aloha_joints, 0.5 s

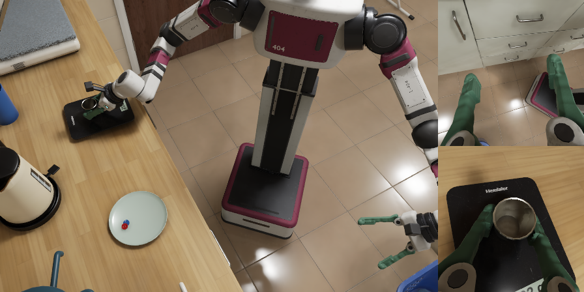R joints -15 47 98 -5 -75 89, 301 -627 948, 18 -75 -64, -97 -24 0, 44. L joints 32 44 46 -92 87 -63, 526 308 1008, 27 -71 -66, -70 -61 37, 100. Torso joints 852. Camera 939 24 1908, -53 -16 -83, -29 96 0
[0.565, 0.759, 0.794, -1.612, 1.525, -1.091, 1.00, -0.269, 0.816, 1.711, -0.086, -1.303, 1.561, 0.44, 0.852]

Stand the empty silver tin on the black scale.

[0.564, 0.760, 0.795, -1.611, 1.525, -1.091, 1.00, -0.269, 0.814, 1.710, -0.089, -1.301, 1.561, 0.64, 0.852]
